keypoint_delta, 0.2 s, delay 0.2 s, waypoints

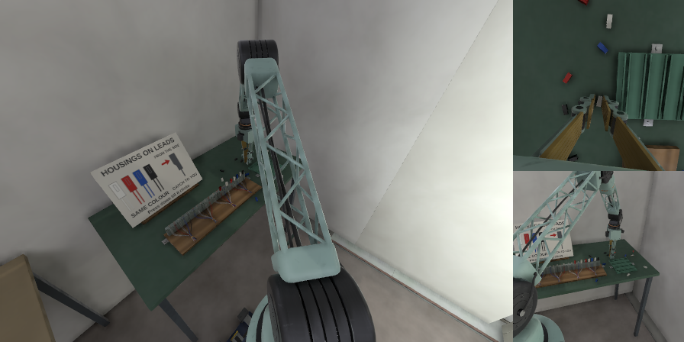R -58 793 1053, 0 100 0, 69 0 -72, 19. Camera 820, 0 65 76, 100 0 0

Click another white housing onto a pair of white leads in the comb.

R488499489524498522524498522
